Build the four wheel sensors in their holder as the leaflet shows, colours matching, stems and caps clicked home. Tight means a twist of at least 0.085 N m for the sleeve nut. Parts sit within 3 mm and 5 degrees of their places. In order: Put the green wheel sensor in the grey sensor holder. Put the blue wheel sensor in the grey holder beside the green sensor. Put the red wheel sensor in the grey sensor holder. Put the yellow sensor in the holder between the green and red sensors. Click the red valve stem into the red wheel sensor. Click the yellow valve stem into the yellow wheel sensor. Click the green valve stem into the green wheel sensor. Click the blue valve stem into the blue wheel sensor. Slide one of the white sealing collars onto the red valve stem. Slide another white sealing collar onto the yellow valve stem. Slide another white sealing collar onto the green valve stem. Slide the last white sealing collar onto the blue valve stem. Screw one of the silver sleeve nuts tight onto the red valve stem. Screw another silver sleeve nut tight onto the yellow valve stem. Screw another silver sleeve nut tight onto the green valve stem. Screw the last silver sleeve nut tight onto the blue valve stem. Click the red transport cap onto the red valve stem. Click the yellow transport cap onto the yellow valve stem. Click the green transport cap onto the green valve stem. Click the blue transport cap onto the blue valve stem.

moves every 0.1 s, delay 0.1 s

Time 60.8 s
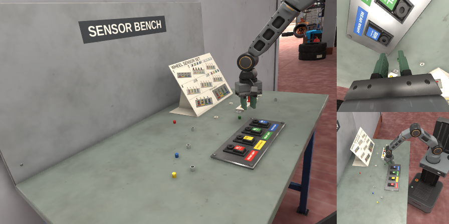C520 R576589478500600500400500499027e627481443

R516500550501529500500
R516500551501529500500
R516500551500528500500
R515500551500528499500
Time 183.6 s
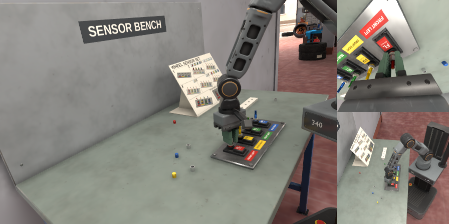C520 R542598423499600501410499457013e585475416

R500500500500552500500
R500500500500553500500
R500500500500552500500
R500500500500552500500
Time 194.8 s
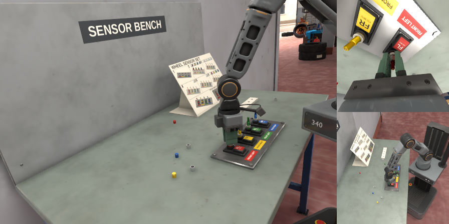C520 R542598423499600500507500400013e585475416

hold
hold
hold
hold
R500500500500478500500
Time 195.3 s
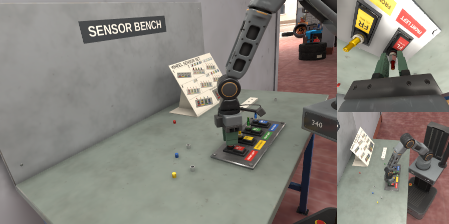C520 R541598423499600500506500400023e584476416

R500500500500455500500
R500500500500448500500
R500500500500448500500
R500500500500448500500
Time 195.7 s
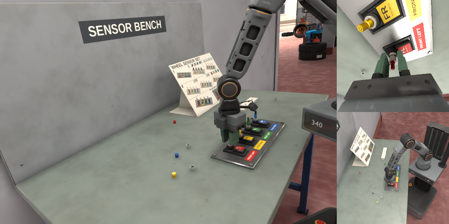C520 R541598423499600500564501423023e584476416

R500500500500448500500
R500500500500448500500
R500500500500448499500
R500500500500447499500
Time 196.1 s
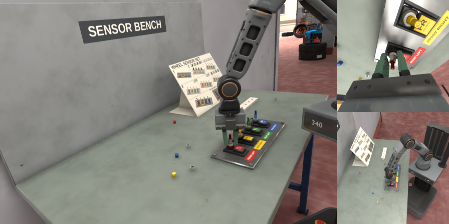C520 R542598423499600500600501493023e584475416

R500500500500447500500
R500500500500448500500
R500500500500448500500
R500500500500448500500
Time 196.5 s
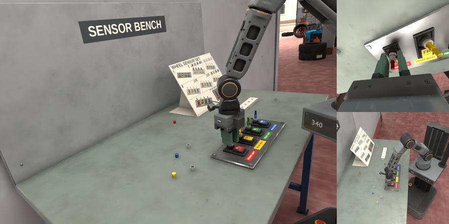C520 R542598423499600501574500567023e584476416

R500500500500448500500
R500500500500448499500
R500500500500448499500
R500500500500447500500
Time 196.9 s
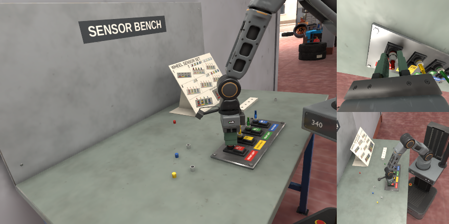C520 R542598423499600501513499599023e584476416

R500500500500447500500
R500500500500448500500
R500500500500448500500
R500500500500448500500
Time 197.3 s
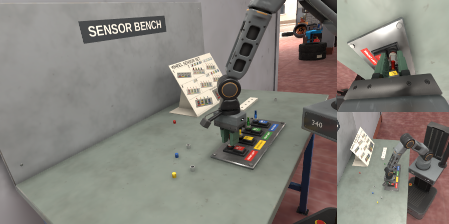C520 R542598423499600501437499578023e584476416

R500500500500448500500
R500500500500448499500
R500500500500448499500
R500500500500448500500
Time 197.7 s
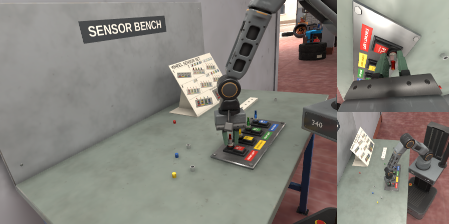C520 R542598423499600501400499509023e584476416

R500500500500451500500
R500499500500470500500
R500499500500490500500
R500500500
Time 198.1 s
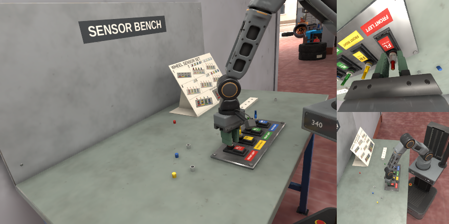C520 R542598423499600501416500446023e584476416

R500500500500500500477
hold
hold
hold
hold
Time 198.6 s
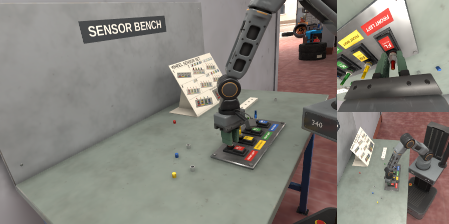C520 R542598423499600501417500445017e584476416

hold
hold
hold
R500500500500522500500
R500500500500545500500
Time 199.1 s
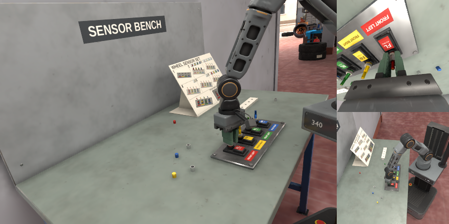C520 R542598423499600501414500449013e584475416

R500501500500552500500
R500501500500552500500
R500500500500552500500
R500501500500552500500
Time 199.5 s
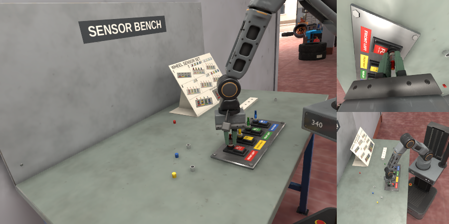C520 R542598423499600500403499525013e584476416

R500501500500552500500
R500501500500552500500
R500501500500552500500
R500501500500552500500
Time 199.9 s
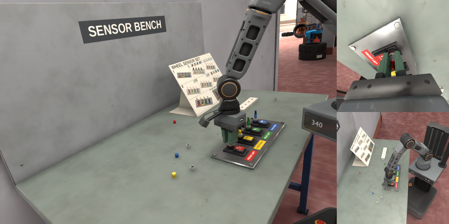C520 R541598423499600500443499582013e584476416

R500501500500552500500
R500501500500553500500
R500501500500553500500
R500501500500552500500
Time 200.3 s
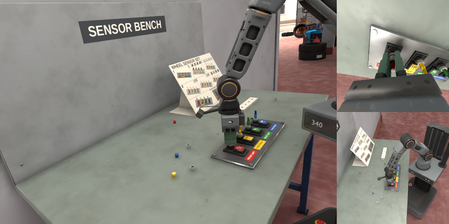C520 R541598423499600500529500596013e584476416

R500501499500552500500
R500501499500550500500
R500501499500537500500
R500501500500524500500
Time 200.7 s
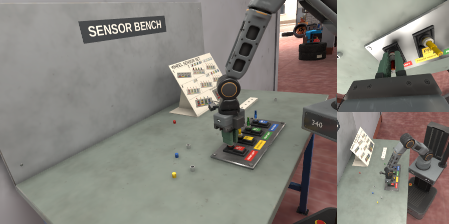C520 R541598423499600500587500550013e584476416

R500501500500518500500
R500501500500517500500
R500501500500517500500
R500501500500520500500
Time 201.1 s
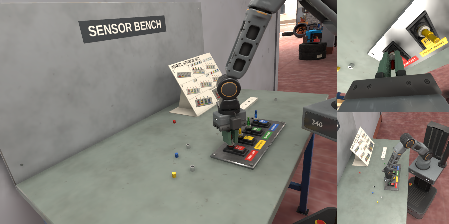C520 R541598423499600500597501522013e584476416

R500501500500532500500
R500501500501545500500
R500501499501551500500
R500501499500552500500
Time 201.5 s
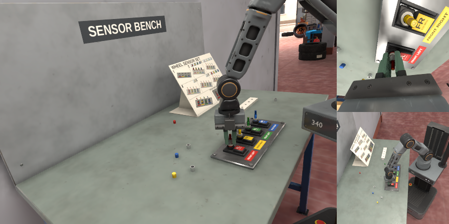C520 R542598423499600500597501477013e584476416

R500501500500551500500
R500501500500552500500
R500501500500553501500
R500501500500548500510
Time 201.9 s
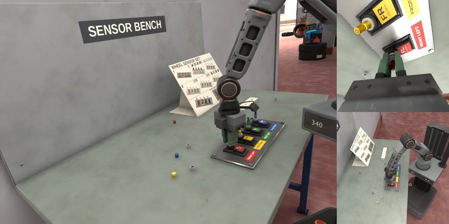C520 R542598423500600500551500414013e584476416

R500501500500529500500
R500501500501510500500
hold
R499500500500500500500
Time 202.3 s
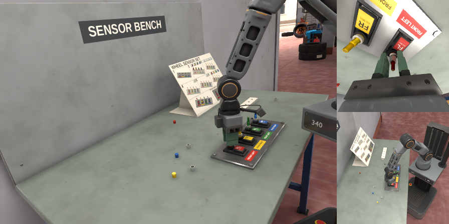C520 R542599423499600501507501400023e584476416

hold
hold
hold
R500500500500477500500
R500500500500455500500
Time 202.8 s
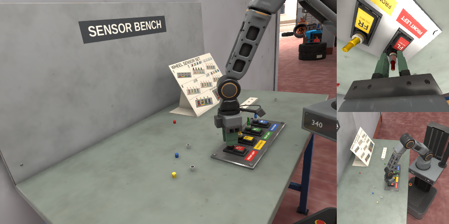C520 R541599423499600500507501400023e584476416

R500500500500448500500
R500500500500448500500
R500500500500448500500
R500499500500448500500
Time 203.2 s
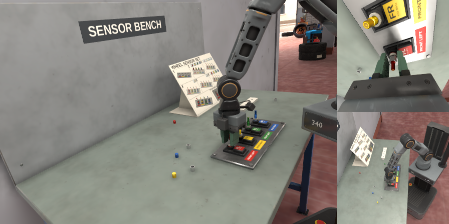C520 R541599423499600501572501431023e584476416

R500499500500448499500
R500500500500447499500
R500501500500447500500
R500500500500448500500
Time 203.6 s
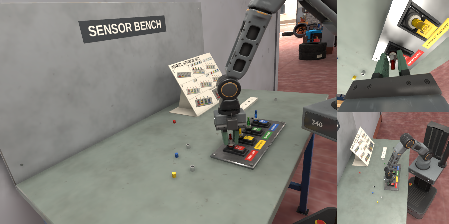C520 R541599423499600501600501505023e584476416

R500500500500448500500
R500500500500448500500
R500500500500448499500
R500500500500448499500
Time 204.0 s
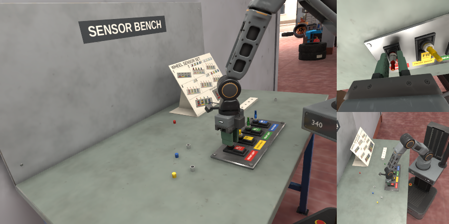C520 R541599423499600501566500575023e584476416

R500500500500448500500
R500500500500447500500
R500500500500448500500
R500500500500448499500
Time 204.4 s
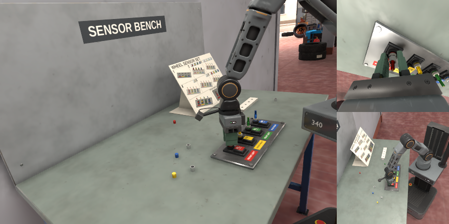C520 R541599423499600501502499600023e584476416

R500500500500448499500
R500500500500448500500
R500500500500448500500
R500500500500448500500
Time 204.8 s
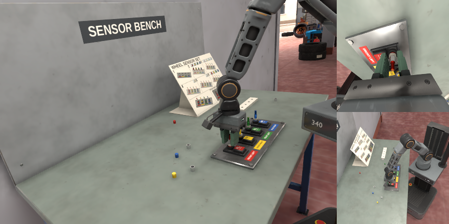C520 R541599423499600501422499563023e584476416

R500500500500448500500
R500500500500448500500
R500499500500447500500
R500500500500451499500
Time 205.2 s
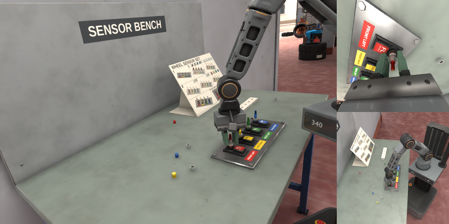C520 R541599423499600501401499488023e584476416

R500500500500470499500
R500500500
hold
R500500500500500500477
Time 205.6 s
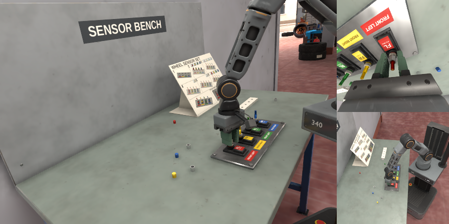C520 R541599423500600501417500444023e584476416

hold
hold
hold
hold
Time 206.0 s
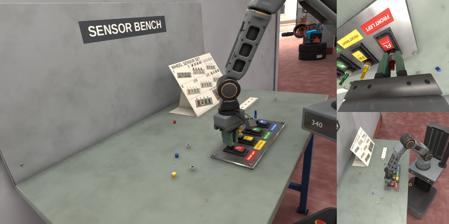C520 R541599423500600501417500444014e584476416

hold
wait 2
R500500500500523500500
R500500500500545501500
R500500500500552501500
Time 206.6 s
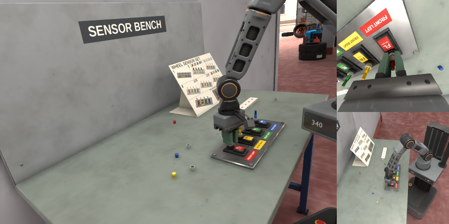C520 R541599423500600501410500456013e584476416

R500500500500552500500
R500500500500552500500
R500500500500552500500
R500500500500552500500
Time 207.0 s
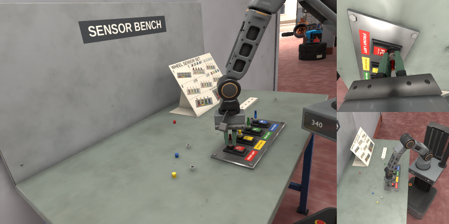C520 R542599423499600501406499534013e584476416

R500500500500552500500
R500500500500552500500
R500500500500553500500
R500500500500553500500
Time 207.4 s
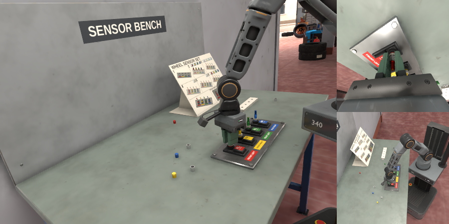C520 R542599423499600500459499591013e584476416

R500500500500552500500
R500500500500552500500
R500500500500552500500
R500500500500553500500
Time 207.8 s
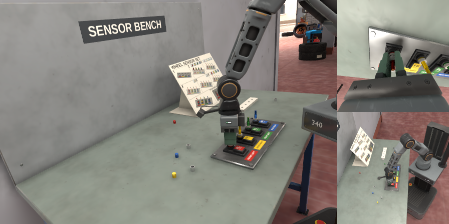C520 R542599423500600500528500596013e584476416

R500500500500552500500
R500500500501552500500
R500500500501552500500
R500500500500552501500
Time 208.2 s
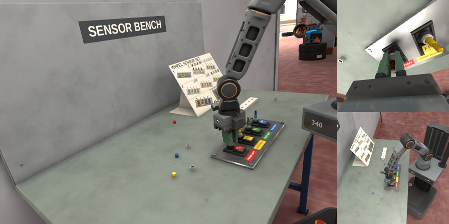C520 R542599423500600500593500537013e584476416

R500500500500553501500
R500500500500553500500
R500500500500552500500
R500500500500552500500
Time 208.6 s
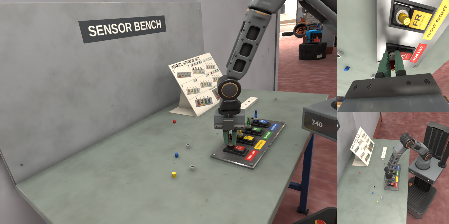C520 R542599423499600500591501458013e584476416

R500500500500500500500
hold
hold
hold
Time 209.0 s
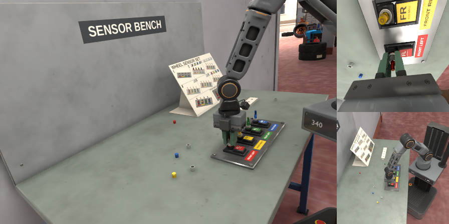C520 R541599423499600500580501440013e584476416

hold
R500500500500503500500
R500500500500518500500
R500500500500530500500
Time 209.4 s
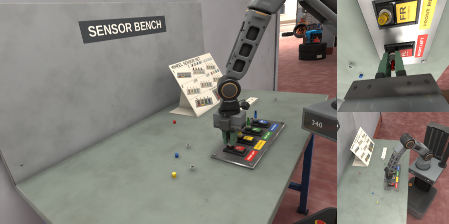C520 R542599423499600500577501437013e584476416

R500500500500522500500
R500500500500509500500
hold
hold
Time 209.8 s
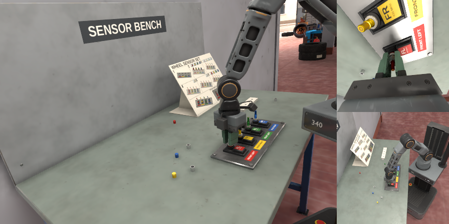C520 R542599423499600500558501419013e584476416

R500500500500500500510
hold
hold
hold
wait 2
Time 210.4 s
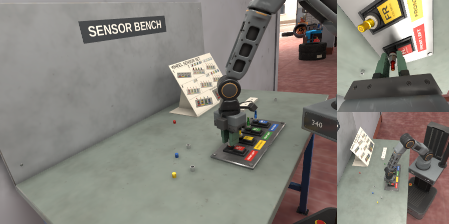C520 R542599423499600500558501419023e584476416

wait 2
R500497500
R500492500500500500507
R500480500500499500500
R499470500500497500500
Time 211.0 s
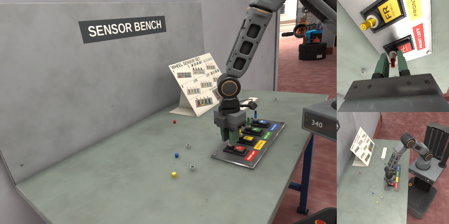C520 R542596423499600500558501419023e585475416

R495469502500492500500
R491476504500485500500
R486488505500476500500
R483497507500469499500
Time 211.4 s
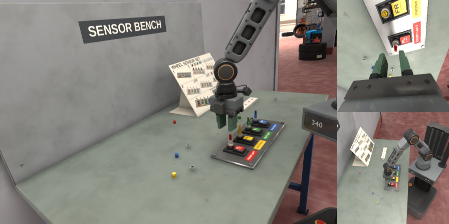C520 R539584425499600500572501430030e592469415

R482502508500467499500
R482502508500467500500
R482502507500467500500
R482503507500466500500
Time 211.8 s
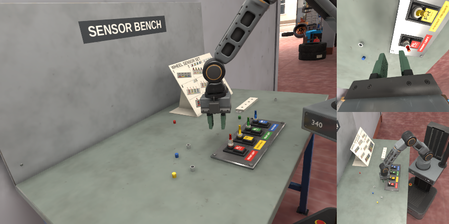C520 R531584428500600500597501474030e588472417

R481504508500466500500
R481504508500466500500
R482507507500466500500
R482510507500467500500
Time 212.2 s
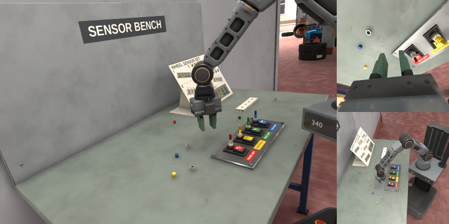C520 R524586431500600501598500520030e583477419

R482511508500467501500
R482511508499466500500
R482512508500466500500
R481512507500467501500
